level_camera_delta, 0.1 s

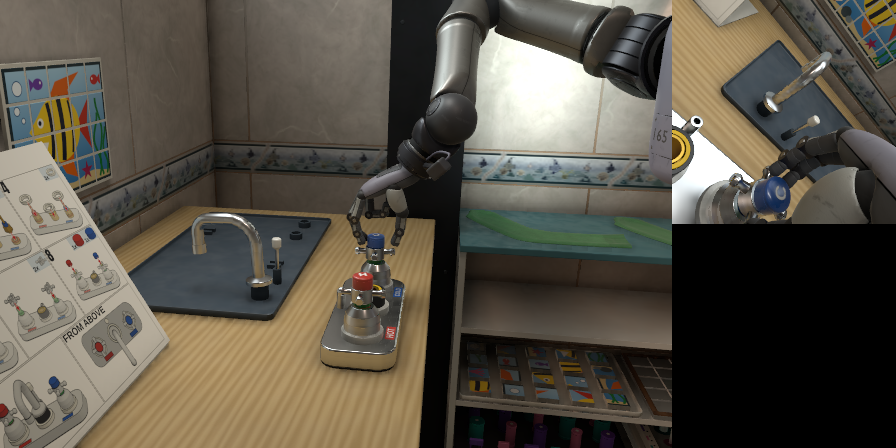R 66 288 882, 1 100 0, -95 1 30, 36, tips 13 15 104, 20 64 106, 5 64 105, -8 34 55. Base. Camera 396, 0 29 96, 100 -1 0

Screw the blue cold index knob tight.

R496499502500429501488t500507499i499494499m500494500r500500500
